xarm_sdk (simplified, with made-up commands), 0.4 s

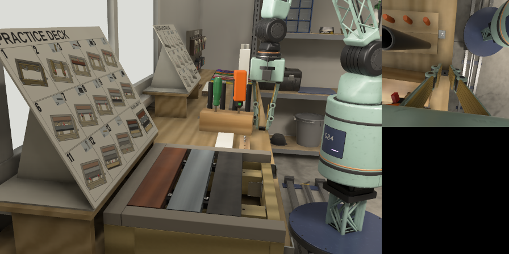R 493 7 26, 1 0 -100, -83 56 0, 23. Base. Camera 1232 1142 388, -35 -89 -28, -93 36 3
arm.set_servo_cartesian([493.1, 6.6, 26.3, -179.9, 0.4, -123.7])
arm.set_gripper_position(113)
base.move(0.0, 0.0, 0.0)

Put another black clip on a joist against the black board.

arm.set_servo_cartesian([493.2, 6.6, 33.3, -179.9, 0.4, -123.7])
arm.set_gripper_position(1)
base.move(-0.1, -0.1, 0.0)
